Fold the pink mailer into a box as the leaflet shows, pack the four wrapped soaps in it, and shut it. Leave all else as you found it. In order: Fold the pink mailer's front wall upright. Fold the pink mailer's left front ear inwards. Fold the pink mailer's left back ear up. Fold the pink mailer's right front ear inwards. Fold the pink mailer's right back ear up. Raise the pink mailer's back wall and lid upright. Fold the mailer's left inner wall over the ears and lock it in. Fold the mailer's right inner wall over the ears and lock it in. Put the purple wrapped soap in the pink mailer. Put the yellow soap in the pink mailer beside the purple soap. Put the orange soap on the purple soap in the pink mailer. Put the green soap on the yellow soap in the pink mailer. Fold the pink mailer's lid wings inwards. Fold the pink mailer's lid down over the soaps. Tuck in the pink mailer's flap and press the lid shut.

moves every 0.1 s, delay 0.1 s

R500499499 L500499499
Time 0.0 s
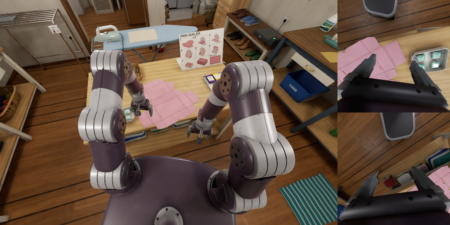C558 R539681323500600499401500515094e541556305 L458681362500600500401500515094e456563327

B503498503
B510493510
R501500500 B519486520
B529479529
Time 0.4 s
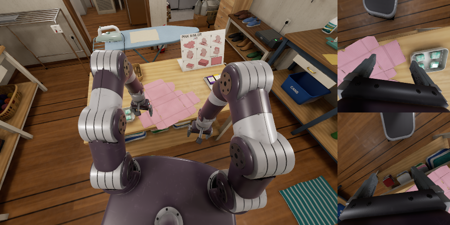C557 R539681324500600500401500515094e541556305 L458681363500600501401500515094e457563329

B538473537
B545469544
B551466550
B554464553
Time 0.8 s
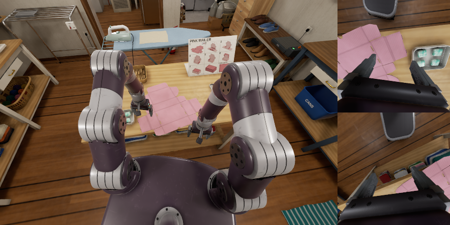C558 R539681323500600500401500515094e539556302 L458681362500600500401500515094e455563327

B555464554
B554464553
B551466550
B545469545
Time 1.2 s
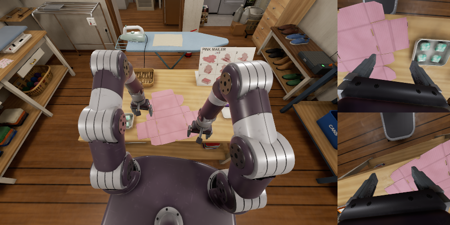C558 R538681323500600499401500515094e539556301 L458681362500600500401500515094e454563326

B539473538
B531479530
B522485522
B511492512
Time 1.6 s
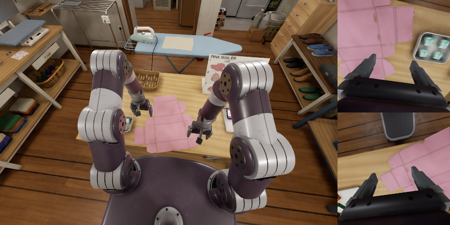C558 R538681322500600499401500515094e539556302 L457681361500600500401500515094e454563326

hold
hold
L499499498
hold
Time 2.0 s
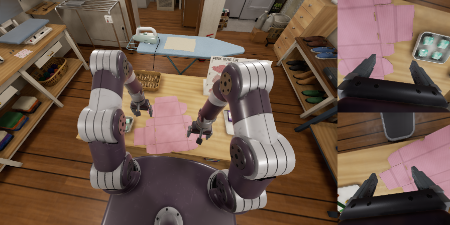C558 R539681323500600500401500515094e541556305 L458681362500600500401500515094e456563327

hold
hold
hold
hold
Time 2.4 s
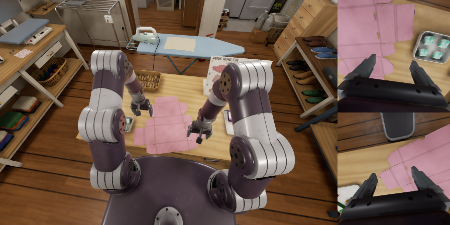C558 R539681323500600499401500515094e540556304 L458681362500600500401500515094e455563327

R497502495500492500494 L509503496502509498494
R493507492500482500484 L520509494504519496486
R490511489500473501500 L528513492506527495500
R488512486499468501490 L532515490507532493491
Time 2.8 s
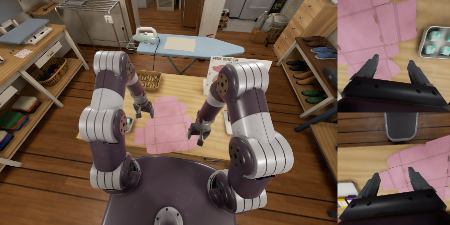C558 R537683321500600499400500497078e539557305 L463684361504600503406503533080e457564328

R487512485500466500500 L535515488507534493500
R487512485500466500490 L535515488507534493492
R487512485499466501500 L534515488507534492500
R487513486499465501490 L535515488507534492492
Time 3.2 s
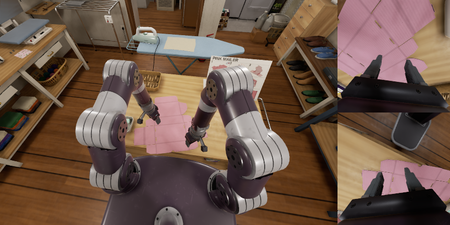C558 R531689315500600498414499449058e534561307 L478691356517598508433505574063e462569325

R487513486500465502500 L535515488507534492500
R488513485500466502490 L535515488507533492495
R488513485499466501500 L529512490506527494500
R488513485499465500491 L521508491505521495500
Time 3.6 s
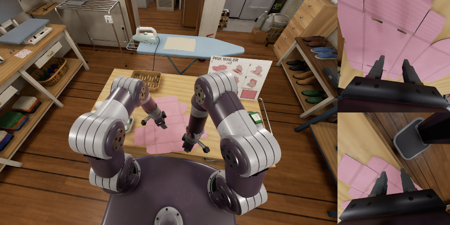C558 R525695309500600498450498413038e527567308 L492698351530595505476502597050e466580318

R487513485500466501500 L511503495503512497500
R488512486500468501496 L504500498
R491509489500475501500 L501500499
R495506492500484501500
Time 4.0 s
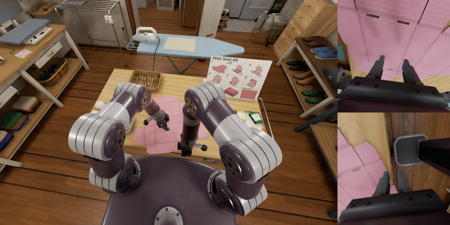C558 R520700304501600497497497400025e521572304 L496699350534594504490499600050e467584317

R498503495500491500500
R499501497500496500500
R499500498500498500500
Re520504467
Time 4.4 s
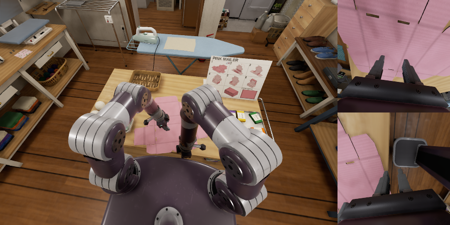C558 R519702303501600497509497401025e519574303 L496699349534594504490499599050e467584316

Re521504467
Re521504467
Re521504467
Re521504467
R501499499
Re521503466 L500498498
R501499498
Re520504466
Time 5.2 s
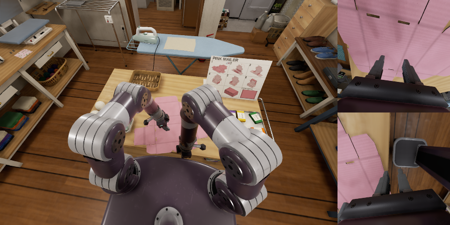C558 R519702302501600497510497401025e519574303 L496699349534594504490499599050e467584316

R500499499e520503467
Re520503467
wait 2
R501509500 L501509499
R501518501 L501519499
R501521501 L501523500499500499500
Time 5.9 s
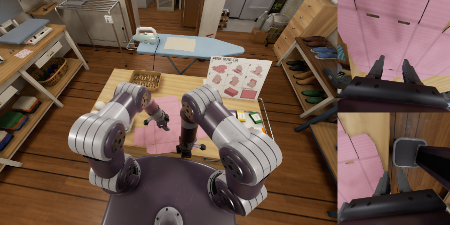C558 R519703303501600497510497401025e519576303 L496701349534594504490499600050e467585317

R501519501 L501521500
R501516500 L501518499
R501512499 L500514498
R501507499 L500507499
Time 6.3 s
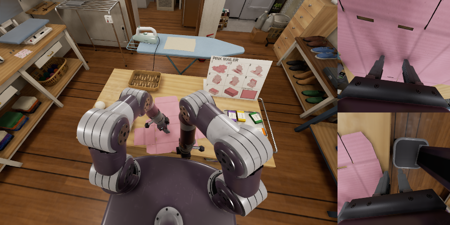C558 R519712303501600496510496401025e518584306 L496710349535594503490501600050e468594318

L500506498
hold
hold
R500501504499500500500 L500507498
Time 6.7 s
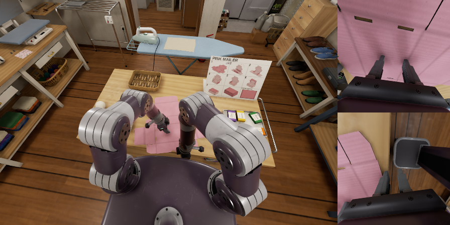C558 R519713304500600497510497401025e518586307 L496711350535594504490500600050e467595320

R499501508 L500509498
R499501513
R499500515
R500499511
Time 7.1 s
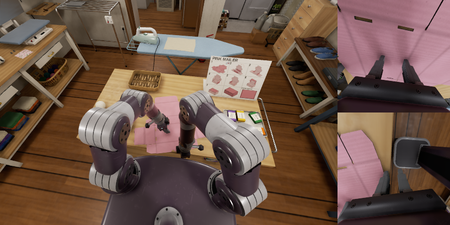C557 R519713306500600497510497401025e519586309 L497711351535594504490500600050e467595320

R499498509
R500500501500500500500 L501501502500500500500
hold
hold
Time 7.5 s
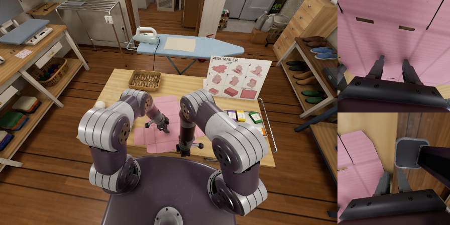C558 R519713308501600496510496401025e519585310 L496710351534594504490500599050e467594320

hold
hold
R500501502500499500500 L501502499
R500501504501498501500 L501503499
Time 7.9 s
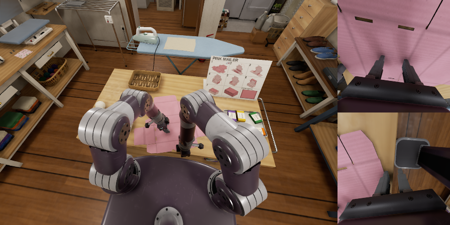C558 R519713307501600496510496401025e519585309 L496710351534594504489500599050e467594319

R499501509501498501500 L501505499
R499501512 L501506499
R498500513
R498499510 L501506499
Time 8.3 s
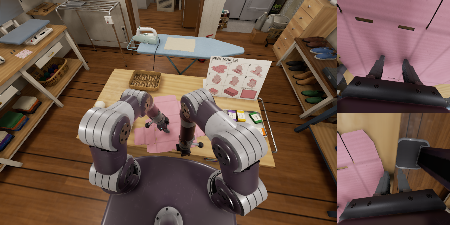C557 R520713309501600495513495401024e520586311 L496710352535594504490499599050e467595321

R497498508
R498496505
R498494504
R498492504
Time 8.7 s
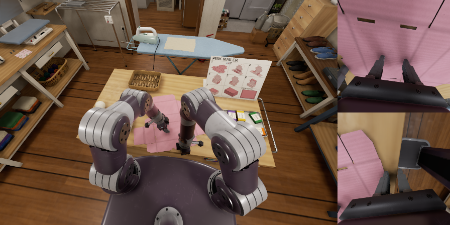C558 R519712310501600495513495401024e520585311 L496711351534594504490500599050e467594320

R498488506
R498484507
R497480509
R497477512
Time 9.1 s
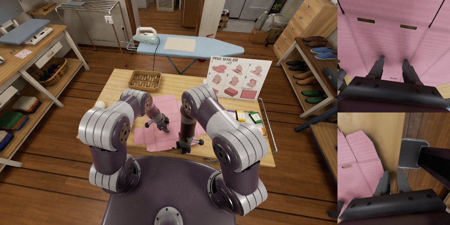C558 R519708311501600495513495401024e520581311 L496710351534594504490499599050e467594320

R498479513
R498482516500500500507
R498491521502500500500
R498499527504500500508
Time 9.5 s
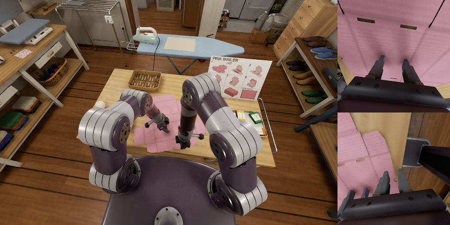C558 R518700317500600496513496401032e520572314 L496711351534594504490500599050e467594320

R497500530506500501500
R496498530506500501500
R495497532506500501500
R496497529504500500496
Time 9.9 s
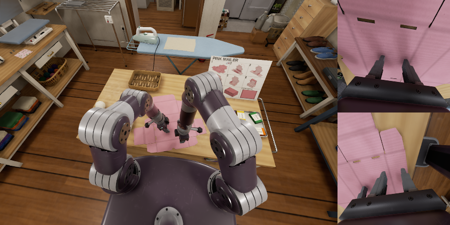C558 R517699328499600504513504401040e522573315 L496711351534594504490500599050e467594320

R499501509498500500500
R502506488493500499476
R503507483494500500500
R502505488
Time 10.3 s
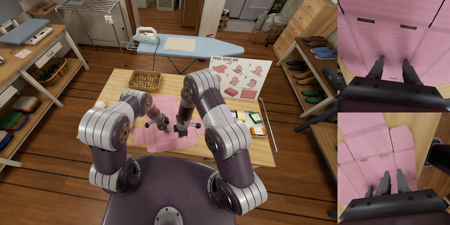C558 R516700334500600503513503401021e521574319 L496711351534594504490500599050e467594319

hold
hold
hold
R500500499500500500484
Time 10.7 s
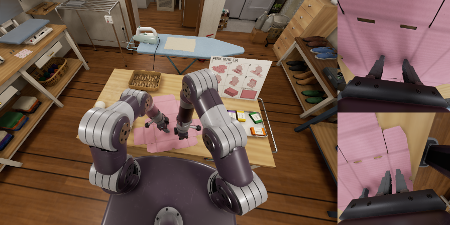C558 R517702330500600500513500401016e520575320 L496711351534594504490500599050e467594320

hold
hold
R501499500
hold
hold
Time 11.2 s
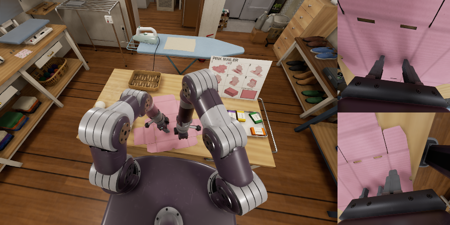C558 R517702330500600500513500401000e520575320 L496711351534594504490500599050e467594320

hold
R499503483499500500510 L502506498
R497507465498499500522
R496509454498498500500 L502507498
R496511452498498500500
